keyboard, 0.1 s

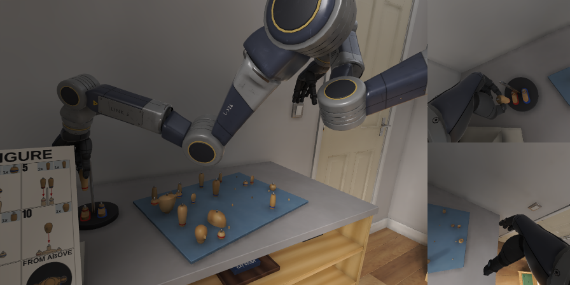R 322 25 835, 0 100 0, -19 0 98, 96, tips 15 -12 123, 21 106 124, 4 106 125, -13 107 122, -28 104 102. L -348 235 601, 10 99 -7, 73 -12 -67, 10, tips 15 -29 125, 15 -64 125, 7 -44 69, -10 -41 62, -21 -40 56. Base. Camera 394, 1 22 97, 100 -4 0

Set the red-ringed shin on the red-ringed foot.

L> a5 f10 w6 e1 x10
